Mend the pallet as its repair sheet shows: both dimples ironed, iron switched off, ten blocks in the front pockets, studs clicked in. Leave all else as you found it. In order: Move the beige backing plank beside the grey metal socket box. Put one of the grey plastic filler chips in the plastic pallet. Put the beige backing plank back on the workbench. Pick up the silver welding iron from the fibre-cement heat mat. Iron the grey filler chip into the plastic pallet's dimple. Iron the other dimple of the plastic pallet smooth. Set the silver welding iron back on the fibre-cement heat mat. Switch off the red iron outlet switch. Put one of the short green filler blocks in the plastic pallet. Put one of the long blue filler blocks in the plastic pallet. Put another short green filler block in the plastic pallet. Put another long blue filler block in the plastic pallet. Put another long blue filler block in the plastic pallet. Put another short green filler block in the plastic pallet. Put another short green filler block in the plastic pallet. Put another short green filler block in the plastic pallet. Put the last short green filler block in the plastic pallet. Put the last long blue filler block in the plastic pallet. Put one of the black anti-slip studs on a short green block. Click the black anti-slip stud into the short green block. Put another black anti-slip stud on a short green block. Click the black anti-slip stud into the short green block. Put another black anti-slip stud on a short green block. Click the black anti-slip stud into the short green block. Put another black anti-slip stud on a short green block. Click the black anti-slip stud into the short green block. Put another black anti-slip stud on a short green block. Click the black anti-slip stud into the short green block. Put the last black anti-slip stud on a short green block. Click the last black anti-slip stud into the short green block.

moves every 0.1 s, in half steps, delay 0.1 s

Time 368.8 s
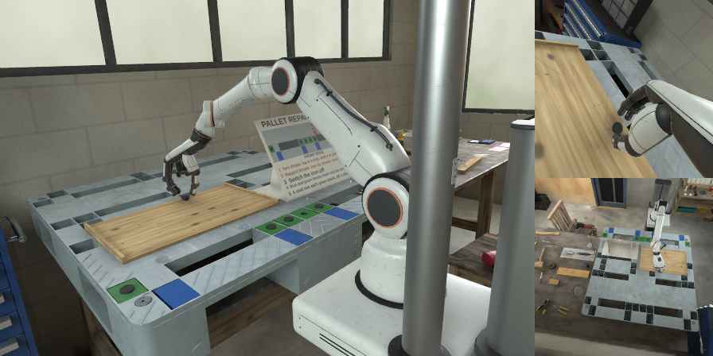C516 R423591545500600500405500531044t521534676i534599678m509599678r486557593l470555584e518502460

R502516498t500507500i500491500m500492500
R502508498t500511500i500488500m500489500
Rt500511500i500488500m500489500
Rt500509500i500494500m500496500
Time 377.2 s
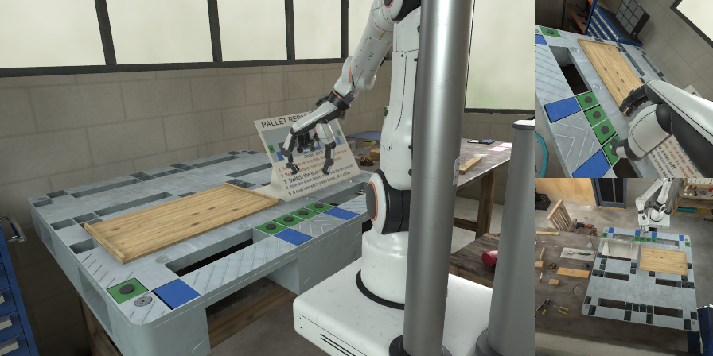C516 R528565501500600501405500531070t521521676i534612678m509612678r486557594l469555585e561468397

hold
hold
hold
hold
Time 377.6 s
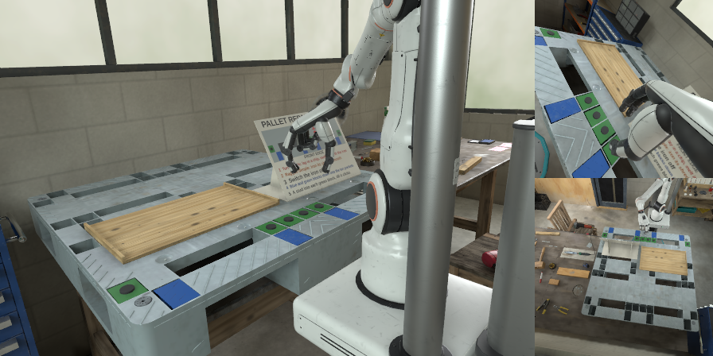C516 R528564501500600500405500531070t521521676i534612678m509612678r486557594l469555585e561468398

hold
hold
hold
hold
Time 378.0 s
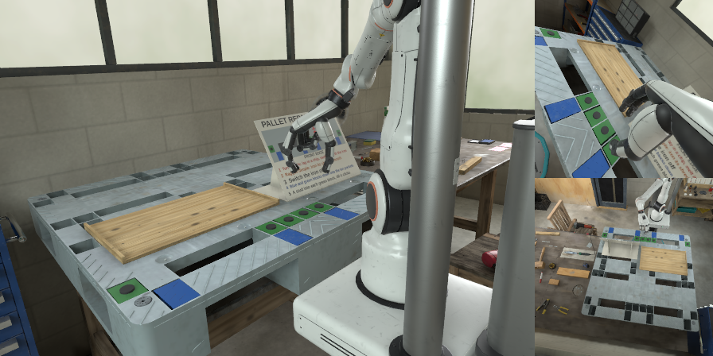C516 R528564501500600500405500531070t521521676i534612678m509612678r486557594l469555585e561468398

hold
hold
hold
hold
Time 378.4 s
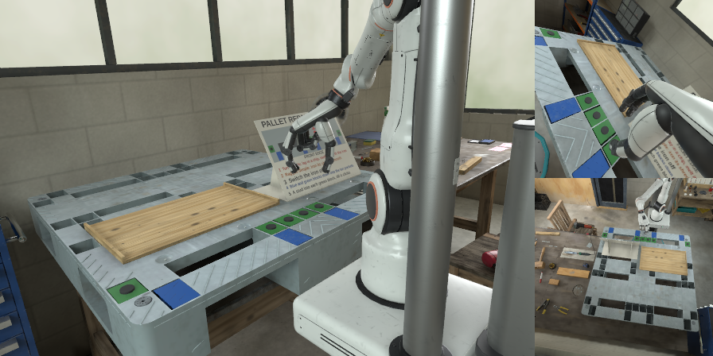C516 R528564501500600500405500531070t521521676i534612678m509612678r486557594l469555585e561468398

hold
hold
hold
hold
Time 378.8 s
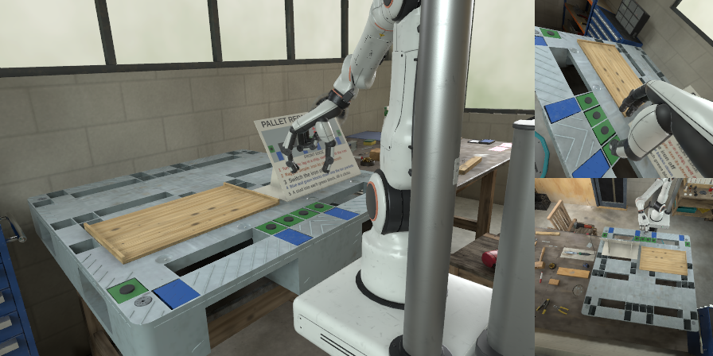C516 R528564501500600500405500531070t521521676i534612678m509612678r486557594l469555585e561468398

done
